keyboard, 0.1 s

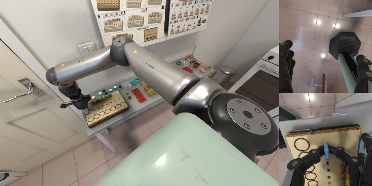R -332 580 331, -3 100 5, -50 -6 87, 1, tips 0 -9 144, 23 78 145, 0 10 145, -23 78 145. L -479 399 -47, 0 100 0, 80 0 61, 126, tips 0 76 145, 23 -74 147, 0 -74 147, -23 -74 147. Base. Head -37 51. Camera 660, 0 77 63, 100 0 0

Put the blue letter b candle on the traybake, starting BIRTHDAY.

R> f3 x1 thumb 0 -7 3 middle 0 11 6
